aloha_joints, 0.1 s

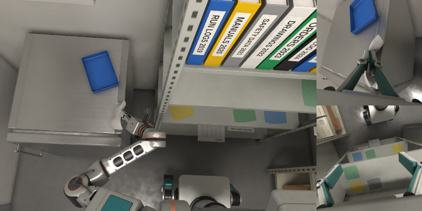R joints 145 38 -97 101 -94 138 -165, 364 -208 539, 0 0 -100, 0 100 0, 144. L joints 27 60 -55 125 46 -125 -97, 504 478 60, 54 59 -60, 0 -71 -71, 2. Torso joints 360. Camera 212 372 1258, 27 -5 -96, 4 -100 6
[0.471, 1.040, -0.964, 2.188, 0.809, -2.185, -1.690, 0.01, 2.539, 0.667, -1.698, 1.756, -1.635, 2.409, -2.878, 1.00, 0.360]

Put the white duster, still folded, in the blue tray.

[0.511, 1.100, -0.910, 2.223, 0.895, -2.194, -1.732, 0.00, 2.539, 0.666, -1.697, 1.756, -1.635, 2.409, -2.878, 1.00, 0.360]
